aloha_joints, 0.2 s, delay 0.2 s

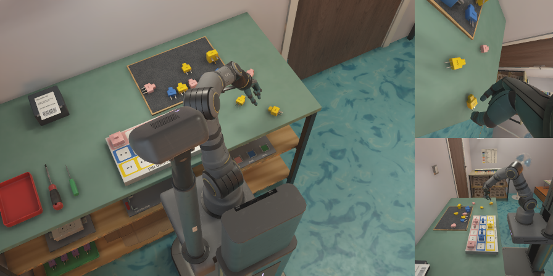R joints -12 24 -49 115 -26 34 23, 345 -293 102, -53 -19 -82, 64 -73 -24, 16, tips 13 20 104, 13 59 105, 6 36 62. Torso joints 485. Base. Camera -455 269 1415, 48 -21 -85, -44 -90 -3
[-0.205, 0.411, -0.847, 1.998, -0.458, 0.598, 0.397, 0.19, 0.013, 0.020, 0.104, 0.013, 0.059, 0.105, 0.006, 0.036, 0.062, 0.485, 0.000, 0.000, 0.000]

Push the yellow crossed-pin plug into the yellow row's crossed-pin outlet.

[-0.253, 0.665, -1.026, 2.019, -0.488, 0.314, 0.694, 0.19, 0.013, 0.020, 0.104, 0.014, 0.059, 0.105, 0.006, 0.036, 0.062, 0.485, 0.000, 0.000, 0.000]
